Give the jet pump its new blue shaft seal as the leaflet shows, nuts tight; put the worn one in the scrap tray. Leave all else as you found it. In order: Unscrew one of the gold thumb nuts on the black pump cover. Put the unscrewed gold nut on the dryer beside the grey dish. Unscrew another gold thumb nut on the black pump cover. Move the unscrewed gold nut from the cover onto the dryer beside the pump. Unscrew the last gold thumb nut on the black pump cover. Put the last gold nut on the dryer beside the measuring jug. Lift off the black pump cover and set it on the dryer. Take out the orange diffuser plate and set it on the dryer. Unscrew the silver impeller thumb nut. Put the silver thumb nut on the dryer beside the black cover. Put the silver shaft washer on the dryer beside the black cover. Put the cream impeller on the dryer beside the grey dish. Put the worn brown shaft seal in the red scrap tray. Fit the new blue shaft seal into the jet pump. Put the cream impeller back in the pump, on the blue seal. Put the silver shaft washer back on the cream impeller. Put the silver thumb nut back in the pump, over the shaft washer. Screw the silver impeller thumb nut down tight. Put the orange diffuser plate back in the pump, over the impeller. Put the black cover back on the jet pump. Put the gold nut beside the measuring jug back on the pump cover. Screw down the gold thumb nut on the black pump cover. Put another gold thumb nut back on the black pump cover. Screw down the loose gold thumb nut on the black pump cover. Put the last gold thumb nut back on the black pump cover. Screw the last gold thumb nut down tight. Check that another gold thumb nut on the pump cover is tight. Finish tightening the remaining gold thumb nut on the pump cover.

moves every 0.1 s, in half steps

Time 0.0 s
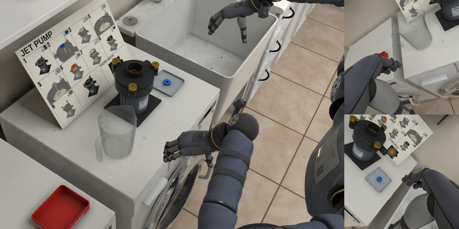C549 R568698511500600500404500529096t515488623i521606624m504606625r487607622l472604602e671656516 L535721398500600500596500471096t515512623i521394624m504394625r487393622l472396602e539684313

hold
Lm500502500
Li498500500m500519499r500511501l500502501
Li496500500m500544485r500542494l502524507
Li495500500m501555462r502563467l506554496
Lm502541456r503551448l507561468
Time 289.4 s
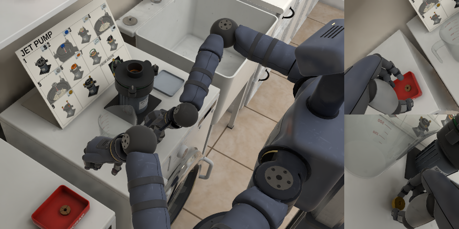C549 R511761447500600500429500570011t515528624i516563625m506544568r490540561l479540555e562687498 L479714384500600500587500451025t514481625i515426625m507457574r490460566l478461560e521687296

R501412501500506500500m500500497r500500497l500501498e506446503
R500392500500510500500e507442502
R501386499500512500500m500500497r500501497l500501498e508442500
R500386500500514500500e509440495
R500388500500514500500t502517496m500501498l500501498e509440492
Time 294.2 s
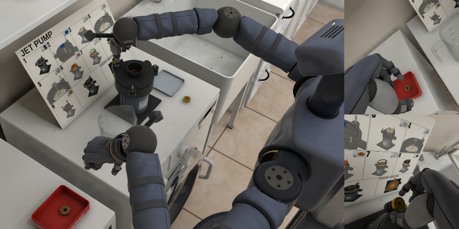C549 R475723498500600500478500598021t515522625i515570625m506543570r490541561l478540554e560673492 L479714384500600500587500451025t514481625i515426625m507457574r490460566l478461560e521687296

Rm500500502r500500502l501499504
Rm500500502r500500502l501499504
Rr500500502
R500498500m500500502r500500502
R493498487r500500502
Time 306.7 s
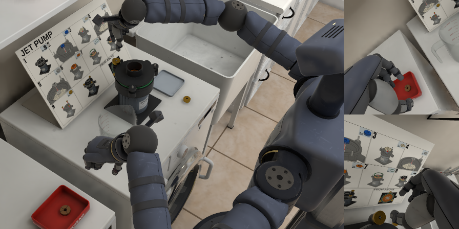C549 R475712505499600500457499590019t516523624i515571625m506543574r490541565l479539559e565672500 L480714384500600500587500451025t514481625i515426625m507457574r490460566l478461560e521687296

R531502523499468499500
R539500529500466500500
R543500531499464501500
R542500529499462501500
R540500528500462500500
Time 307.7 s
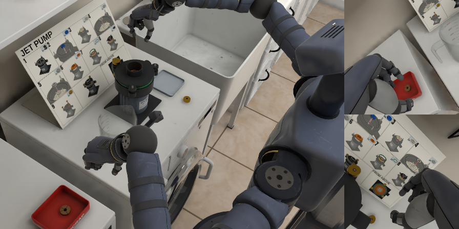C549 R495714520500600500409500540019t515523624i515571625m506543574r490541565l479539559e594676527 L480714384500600500587500451025t514481625i515426625m507457574r490460566l478461560e521687296

R524530516500464500500
R518544513500464500500
R512560510499464499500
R506572506499464501500
R501580501499464501500
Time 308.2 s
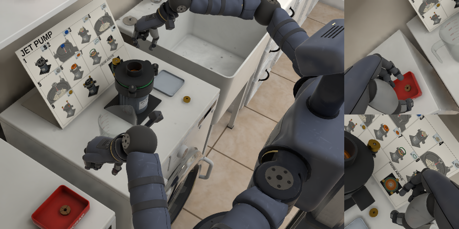C549 R498729522500600500400500508019t515523624i515571625m506543574r490541565l479539559e602685531 L479714384500600500587500451025t514481625i515426625m507457574r490460566l478461560e521687296

R501582501500464500500
R500582500500464500500e494538497
R500584500500464500500
R501578499500468500500
R501566499500478500500
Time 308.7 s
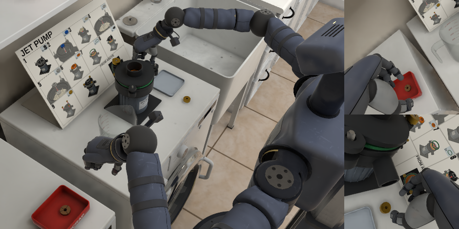C549 R499750522500600500403500477019t515523624i515571625m506543574r490541565l479539559e601697530 L479714384500600500587500451025t514481625i515426625m507457574r490460566l478461560e521686296

R500544500501488501500
R500526500500494500500
R500510500
R500504500
hold
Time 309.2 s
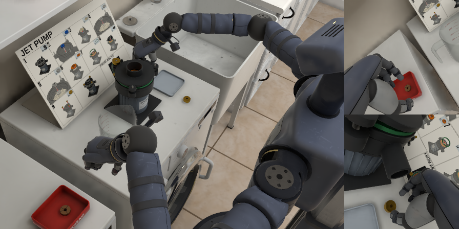C549 R498755522500600500404500473019t515523624i515571625m506543574r490541565l479539559e600701529 L479714384500600500587500451025t514481625i515426625m507457574r490460566l478461560e521686296

hold
hold
R500520500t499496500i500503500
R501540501
R501546501t500497500
R500536500
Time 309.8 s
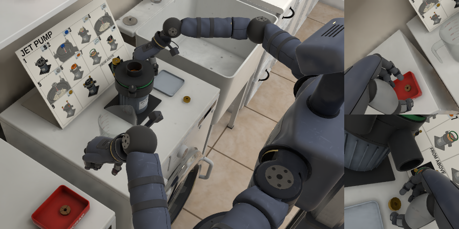C549 R499762522500600500404500473024t515520624i515574625m506543574r490541565l479539559e600704529 L479714384500600500587500451025t514481625i515426625m507457574r490460566l478461560e521686296

R499520499
hold
R501498499501500501500
hold
hold
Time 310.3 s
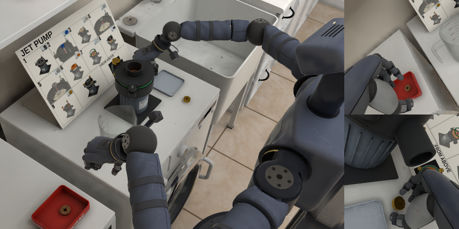C549 R499764522500600500404500473024t515520624i515574625m506543574r490541565l479539559e600705528 L479714384500600500587500451025t514481625i515426625m507457574r490460566l478461560e521686296

Rt500505500i500496500
hold
Rt500505500i500496500
Rt500504500i500496500
Rt500504500i500496500
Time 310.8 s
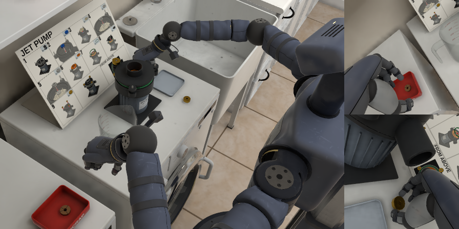C549 R499764522500600500404500473016t515526624i515569625m506543574r490541565l479539559e600705528 L479714384500600500587500451025t514481625i515426625m507457574r490460566l478461560e521686296

Rt500504500i500496500
Rt500504500i500495500
Rt500502499i500497499
Rt500508498i501491498m500500498r500500499l500500499
Rt501515496i502486496m500500497r500500497l500500497
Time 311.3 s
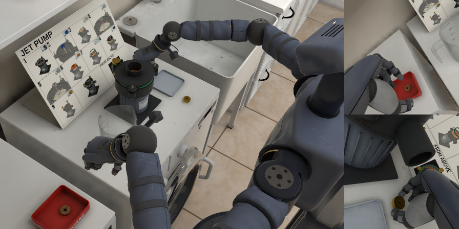C549 R499764522500600500404500473012t515528624i515566625m506543573r490541565l479539559e600705528 L479714384500600500587500451025t514481625i515426625m507457574r490460566l478461560e521686296

Rt501517495i502485495m500500497l501500497
R500500500t502518495i502484495m500500497r500500497
R500496500m500500497r500500497l501501498
R500478500m500500497l501500498e500484506
R500454500m500500497r500500497l500500498e503472509
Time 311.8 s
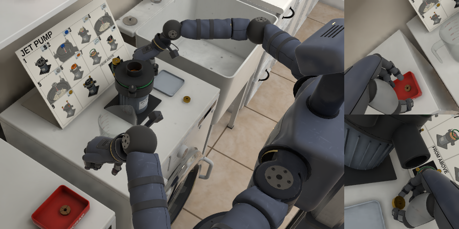C549 R498761522500600500404500473011t514529624i515565625m507543568r490541560l479539555e600704529 L479714384500600500587500451025t514481625i515426625m507457574r490460566l478461560e521686296

R500428500m500500497l500500498e503466509
R500408500m500500497r500501497l500500498e504460507
R501398501e504454507
R501394499t503517495m500501498l500501498
R501396499m500501498r499501498
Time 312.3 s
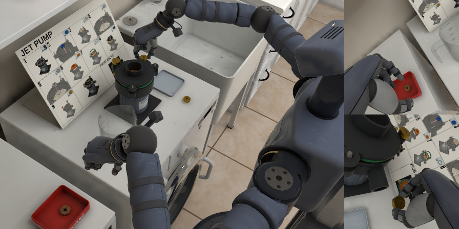C549 R499736522499600500404500473011t515529624i515565625m507544564r491541557l479540552e601693531 L479714384500600500587500451025t514481625i515426625m507457574r490460566l478461560e520687296

R500396497
R497400486
R495410466m500501499r500501499l500501500e485454493
R492438436e483462491
R489466413e479478490
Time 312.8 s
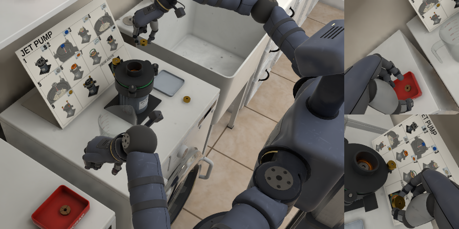C549 R498715515500600500404500473011t515529624i515565625m507545562r490543556l478541551e598682530 L479714384500600500587500451025t514481625i515426625m507457574r490460566l478461560e520687296

R487488399e473484487
R485496398
R487500396
R488500398
R488498398
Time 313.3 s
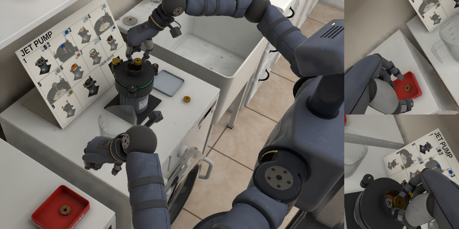C549 R494714488500600500404500473012t515529624i515565625m507545562r490543556l478541551e590679525 L479714384500600500587500451025t514481625i515426625m507457574r490460566l478461560e521687296

R487498402e458484471
R488498418e462486472
R491498439e475488480
R497500465
R499500484
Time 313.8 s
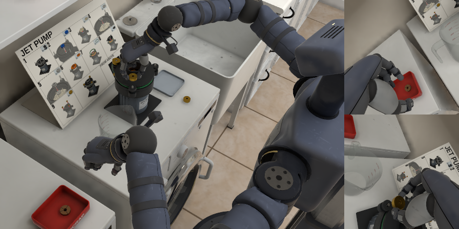C549 R491714468500600500404500473012t515529624i515565625m507545562r490543556l478541551e581676519 L479714384500600500587500451025t514481625i515426625m507457574r490460566l478461560e521687296

R500498494
hold
hold
hold
R500512500
R501526499
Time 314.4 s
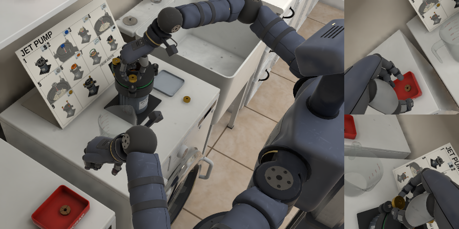C549 R491715468500600500404500473012t515529624i515565625m507545562r490543556l478541551e581676519 L479714384500600500587500451025t514481625i515426625m507457574r490460566l478461560e521687296

R501532499
R501528499
R501520499
R500514500
R501514501
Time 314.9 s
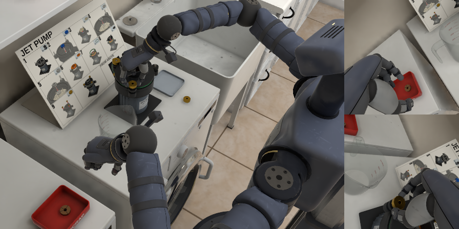C549 R491721468500600500404500473012t515529624i515565625m507545562r490543556l478541551e581680519 L479714384500600500587500451025t514481625i515426625m507457574r490460566l478461560e521687296

R501514501
R500508500
hold
hold
hold
Rt501509498i501492498
